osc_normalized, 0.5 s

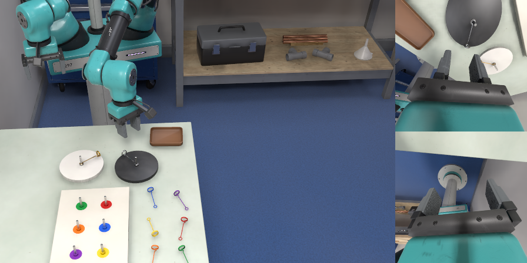R 556 -262 1029, 0 0 -100, 0 -100 0, 94. L 781 -61 915, 8 3 -100, 41 -91 0, 40. Camera 1929 -286 1887, -71 28 -65, 35 94 2

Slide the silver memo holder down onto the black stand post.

done
